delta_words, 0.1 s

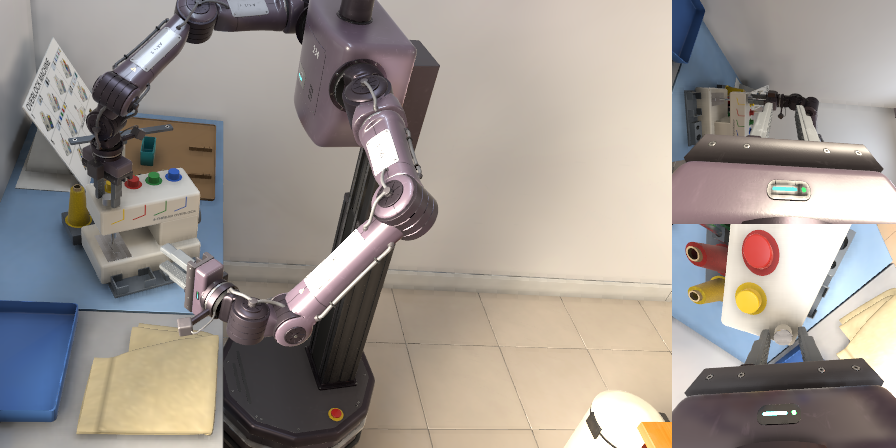R -346 1046 1330, -1 100 1, 84 1 -54, 40. L -150 903 991, -78 0 63, 0 -100 1, 32. Base. Camera 1282, 11 61 79, 98 -18 0

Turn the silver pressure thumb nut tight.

R left 1 ccw 26 tipright 1 L right 0 B500500500
